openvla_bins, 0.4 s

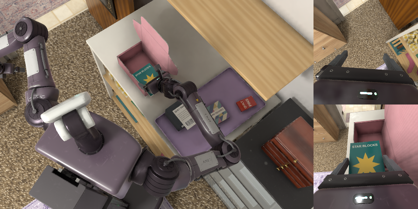R -31 -124 1344, -44 -28 85, 80 -56 23, 104. L -722 -172 1386, -6 -5 100, 100 2 6, 110. Base. Camera 1312, 0 -37 -93

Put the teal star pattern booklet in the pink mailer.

105 88 144 128 128 128 219 128 128 128 128 128 128 255 128 128 128
